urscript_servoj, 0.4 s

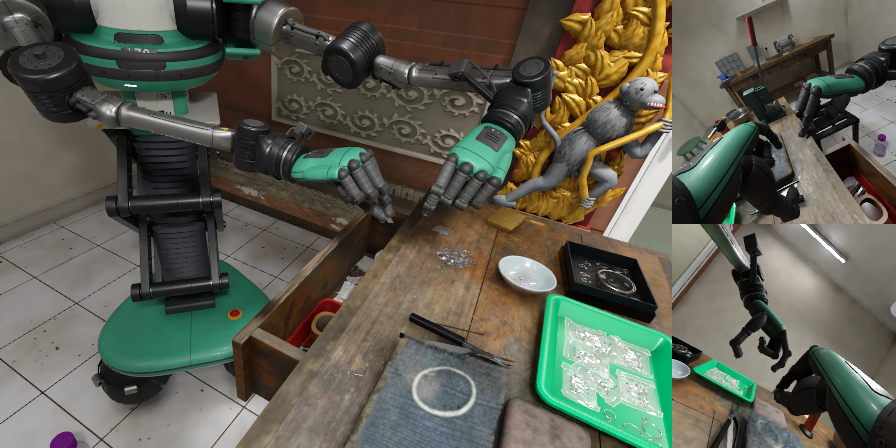R joints 75 -18 -84 45 -29 -17 100, 600 347 203, 49 57 -66, 49 44 75, 0, tips 15 40 125, 17 51 126, 6 44 66, -10 41 60, -21 40 54. L joints 80 39 -18 23 79 -96 -64, 603 423 207, -10 -32 -94, -69 71 -17, 40, tips 14 -9 116, 15 -85 117, 6 -43 74, -10 -40 66, -22 -39 59. Torso joints 235. Camera 1006 128 461, -79 29 -53, 29 95 8
servoj([1.3058, -0.3218, -1.4687, 0.7899, -0.5121, -0.3052, 1.7430]) # right
rq_move(255) # right
set_thumb([0.015, 0.040, 0.125]) # right
set_index([0.017, 0.051, 0.126]) # right
set_middle([0.006, 0.044, 0.066]) # right
set_ring([-0.010, 0.041, 0.060]) # right
set_little([-0.021, 0.040, 0.054]) # right
servoj([1.3961, 0.6778, -0.3197, 0.4021, 1.3766, -1.6781, -1.1253]) # left
rq_move(150) # left
set_thumb([0.014, -0.009, 0.116]) # left
set_index([0.015, -0.085, 0.117]) # left
set_middle([0.006, -0.043, 0.074]) # left
set_ring([-0.010, -0.040, 0.066]) # left
set_little([-0.022, -0.039, 0.059]) # left
set_torso([0.235])

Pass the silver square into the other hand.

rq_move(254) # right
set_thumb([0.016, 0.047, 0.122]) # right
set_index([0.018, 0.044, 0.124]) # right
servoj([1.4318, 0.7595, -0.3094, 0.3852, 1.3680, -1.7693, -1.1564]) # left
rq_move(146) # left
set_thumb([0.014, -0.009, 0.117]) # left
set_index([0.015, -0.085, 0.118]) # left
set_ring([-0.010, -0.040, 0.065]) # left
set_little([-0.021, -0.040, 0.059]) # left
